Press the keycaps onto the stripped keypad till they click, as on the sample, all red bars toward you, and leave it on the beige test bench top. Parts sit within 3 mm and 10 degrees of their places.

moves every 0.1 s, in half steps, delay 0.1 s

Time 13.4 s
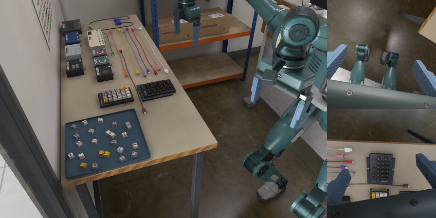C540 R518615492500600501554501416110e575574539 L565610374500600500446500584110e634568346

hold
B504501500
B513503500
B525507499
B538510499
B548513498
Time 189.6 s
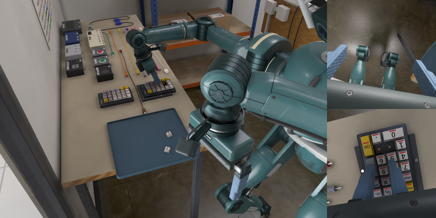C540 R488659485533594510530500405024e539612510 L522610329500600500448500585110e591569300

R508496431500514500500
R512500400500520500500
R515500382501524499500
R517500378501526499500
R517500378500526500500
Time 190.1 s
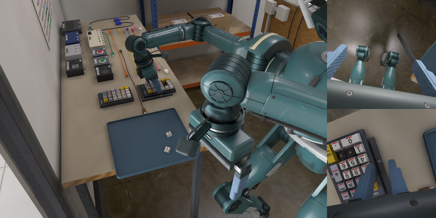C540 R491658464534594506516500401024e533611506 L522610329500600500448500585110e591569300

R517500378500526500500
R517500378499526499500
R515500376497526500500e452488449
R515500376499528501500e452486444
R515498376500526500500e450488435
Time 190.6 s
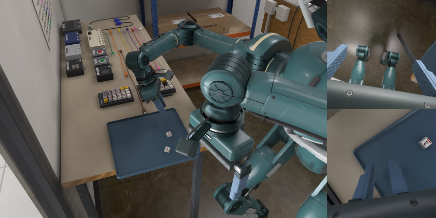C540 R495658431534594498493500400024e520610494 L522610329500600500448500585110e591569300

R514500378499526499500e453494432
R514500378499526499500e456492427
R513508394500524500500
R508524423499518501500
R504526456499510501500
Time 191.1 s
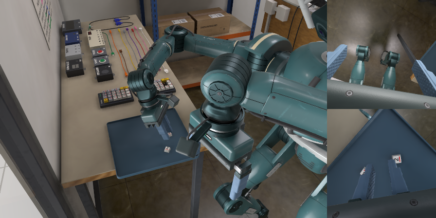C540 R499659399533594490470501405024e507607475 L522610329500600500448500585110e591569300

R501514483
hold
hold
R500510503
R500518503500498500500
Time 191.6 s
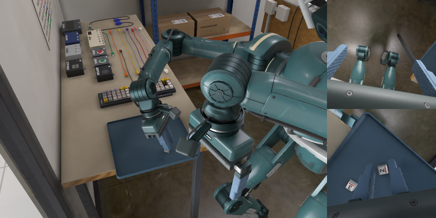C540 R500662393532594488465500406024e505609471 L522610329500600500448500585110e591569300

R500520503
R500516500
R500510500
hold
hold
